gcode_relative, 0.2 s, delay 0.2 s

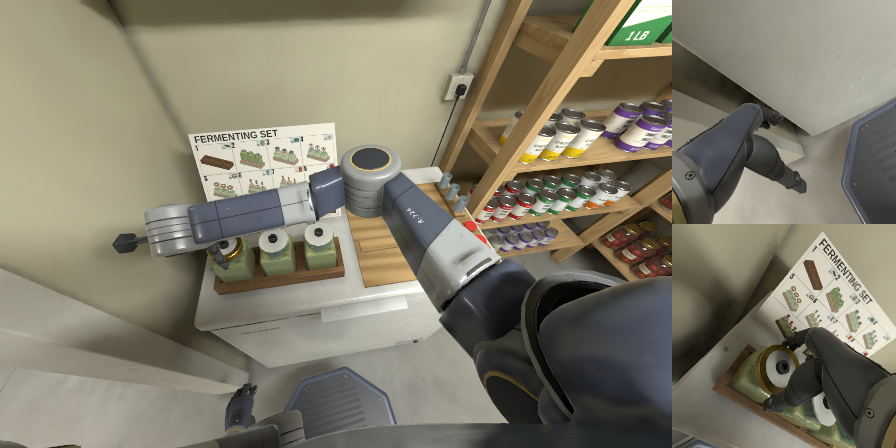R 476 164 1001, 0 -3 -100, 100 -2 0, 90, tips 15 -6 124, 23 99 126, 6 99 125, -10 40 66, -22 39 59. L 171 237 520, 0 0 -100, -100 1 0, 96, tips 15 12 123, 21 -106 124, 4 -106 125, -13 -107 122, -28 -104 102. Base. Head -14 52. Camera 106 -17 1483, 60 -15 -79, -25 -97 0

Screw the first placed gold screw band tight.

T1 G91 G1 X0.3 Y-0.3 Z0.4 A0.3 B0.2 C20.3 S89.5
